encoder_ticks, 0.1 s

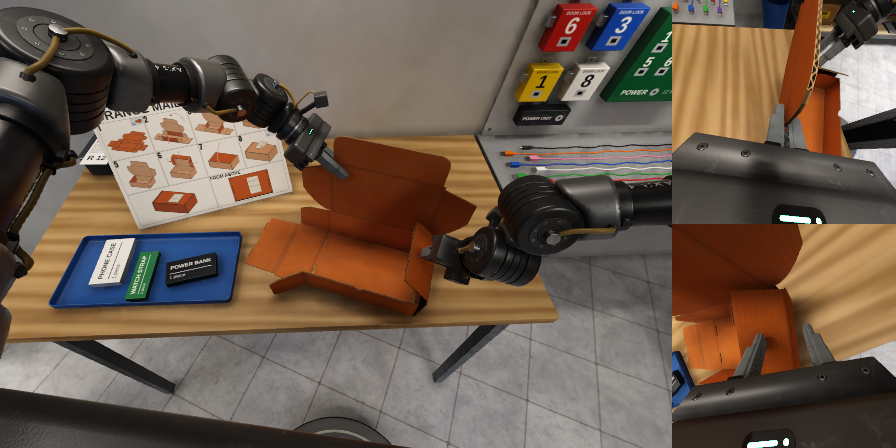R joints 86 32 -113 123 -57 -45 3, 494 -160 123, 49 17 -86, -13 -96 -26, 52. L joints 96 20 -128 68 -9 48 -110, 625 56 219, -14 -75 -64, -98 18 1, 3. Torso joints 858. Base. Head 7 53. Camera 122 10 696, 60 7 -79, 12 -99 0
3023,2407,767,3449,1403,1536,2085,52,3135,2270,595,2825,1948,2594,800,3,858,0,0,2048,2127,2647

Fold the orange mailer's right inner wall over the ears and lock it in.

3030,2378,748,3441,1382,1519,2117,52,3125,2263,595,2816,1946,2595,804,0,857,0,0,2048,2127,2646
